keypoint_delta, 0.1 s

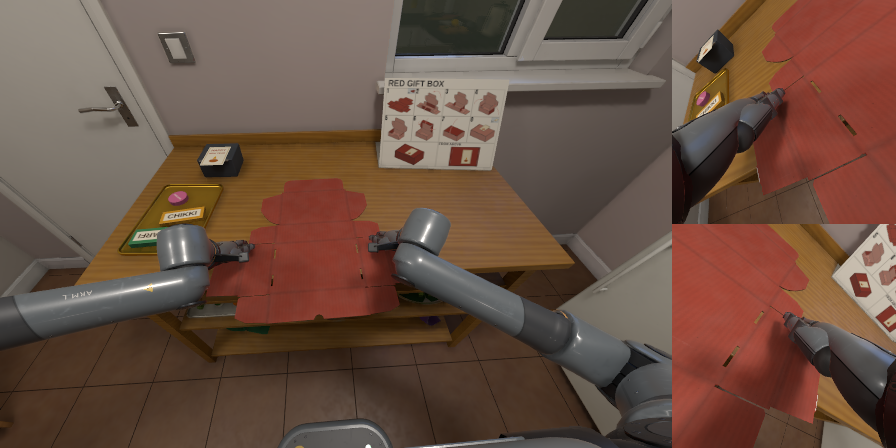R 138 544 364, 0 99 -17, -1 17 99, 28, tips 58 103 74, 33 143 97, 6 151 104, -22 145 97. L -251 545 330, 2 99 -17, 15 -17 -97, 28, tips 58 -103 74, 33 -143 96, 6 -152 103, -22 -144 97. Base. Head -4 47. Camera 1405, 0 73 68, 100 0 0

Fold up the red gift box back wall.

R500484504500501502500500493i500500500m500500498r500500500 L499482505499501502500500493t499500500i500499500m500503503r500500500 B500500500
